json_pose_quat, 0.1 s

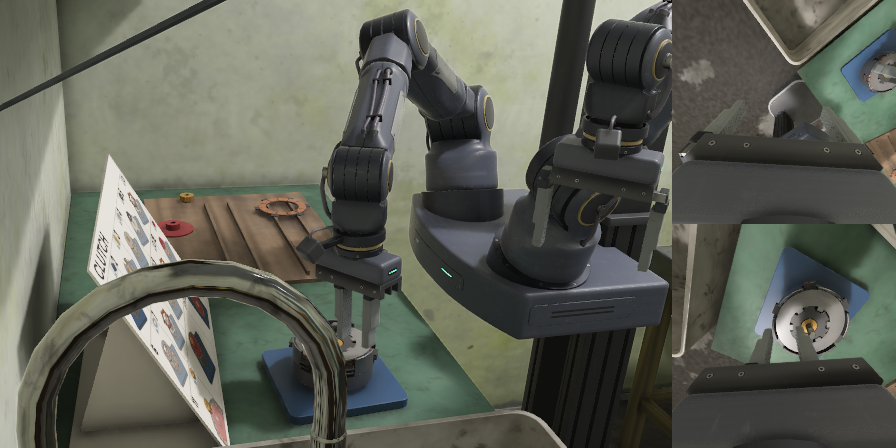R 405 265 99, -3 5 -100, 55 -83 -6, 33. L 178 422 280, 0 0 -100, 71 -70 0, 110. Base. Camera 708 1115 611, -28 -89 -37, -96 28 6
{"right": {"position": [0.405, 0.265, 0.099], "rotation": [0.029, -0.957, -0.287, 0.007], "gripper": 0.033}, "left": {"position": [0.178, 0.422, 0.280], "rotation": [0.000, 0.923, 0.385, 0.001], "gripper": 0.110}, "base": [0.000, 0.000, 0.000]}

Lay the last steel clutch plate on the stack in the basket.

{"right": {"position": [0.407, 0.261, 0.119], "rotation": [0.017, -0.958, -0.287, 0.003], "gripper": 0.070}, "left": {"rotation": [0.000, 0.923, 0.385, 0.002]}}
